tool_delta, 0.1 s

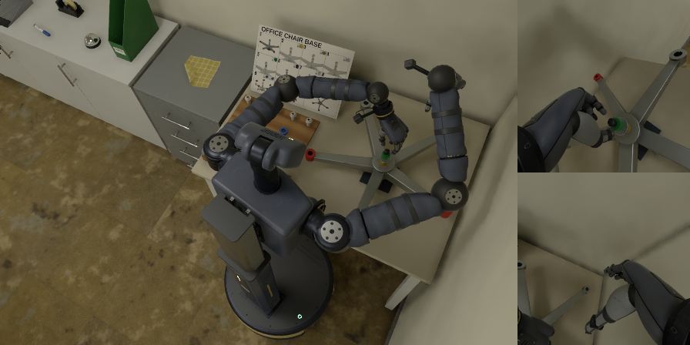R 446 1125 833, 0 100 0, 65 0 76, 96, tips 15 -12 123, 21 106 124, 4 106 125, -13 107 122, -28 104 102. L 317 1324 772, -1 100 0, -63 0 78, 17, tips 15 -24 124, 15 -69 125, 7 -43 74, -10 -40 66, -22 -39 60. Base. Camera 2300, -9 88 46, 99 11 0

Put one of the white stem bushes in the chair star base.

R500500500t500500500 L500499495500500500499t500500499i500501500m500500500r500500500l500500500 B500500500
